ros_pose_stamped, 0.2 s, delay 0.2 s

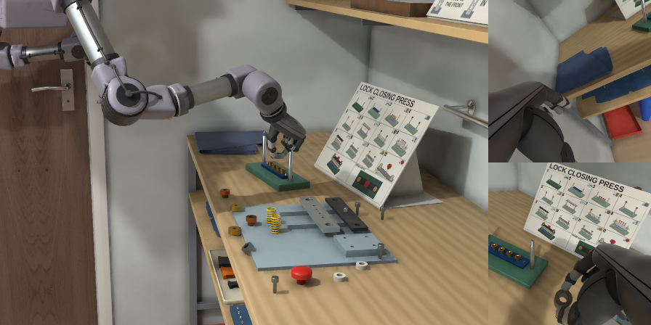R 532 -385 140, -3 34 -94, 100 -3 -4, 11, tips 15 28 124, 22 63 126, 5 45 63, -12 43 56, -28 40 51. L 320 340 175, 0 0 -100, -100 0 0, 96, tips 15 12 123, 26 -105 124, 5 -106 125, -16 -106 122, -40 -102 103. Base. Camera -332 -1855 589, 44 86 -27, 89 -46 1
right_pose: {position: {x: 0.5322, y: -0.3849, z: 0.1402}, orientation: {x: -0.709, y: -0.683, z: -0.110, w: 0.134}}
right_gripper: {position: 0.0105}
right_thumb: {thumb_x: 0.0153, thumb_y: 0.0284, thumb_z: 0.1238}
right_index: {index_x: 0.0219, index_y: 0.0631, index_z: 0.1256}
right_middle: {middle_x: 0.0050, middle_y: 0.0446, middle_z: 0.0632}
right_ring: {ring_x: -0.0118, ring_y: 0.0427, ring_z: 0.0558}
right_little: {little_x: -0.0277, little_y: 0.0401, little_z: 0.0510}
left_pose: {position: {x: 0.3201, y: 0.3401, z: 0.1748}, orientation: {x: -0.707, y: 0.707, z: 0.001, w: 0.002}}
left_gripper: {position: 0.0960}
left_thumb: {thumb_x: 0.0150, thumb_y: 0.0120, thumb_z: 0.1231}
left_index: {index_x: 0.0259, index_y: -0.1054, index_z: 0.1244}
left_middle: {middle_x: 0.0050, middle_y: -0.1062, middle_z: 0.1253}
left_ring: {ring_x: -0.0161, ring_y: -0.1064, ring_z: 0.1217}
left_little: {little_x: -0.0397, little_y: -0.1020, little_z: 0.1032}
base: {forward: 0.0000, left: 0.0000, turn_left: 0.000}

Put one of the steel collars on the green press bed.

right_pose: {position: {x: 0.6018, y: -0.3085, z: 0.1541}, orientation: {x: -0.717, y: -0.675, z: -0.114, w: 0.129}}
right_gripper: {position: 0.0000}
right_thumb: {thumb_x: 0.0179, thumb_y: 0.0395, thumb_z: 0.1208}
right_index: {index_x: 0.0209, index_y: 0.0519, index_z: 0.1222}
right_middle: {middle_x: 0.0050, middle_y: 0.0447, middle_z: 0.0631}
right_ring: {ring_x: -0.0116, ring_y: 0.0427, ring_z: 0.0557}
right_little: {little_x: -0.0275, little_y: 0.0402, little_z: 0.0509}
left_pose: {position: {x: 0.3201, y: 0.3399, z: 0.1747}, orientation: {x: -0.707, y: 0.707, z: 0.000, w: 0.001}}
base: {forward: 0.0000, left: -0.0001, turn_left: 0.000}
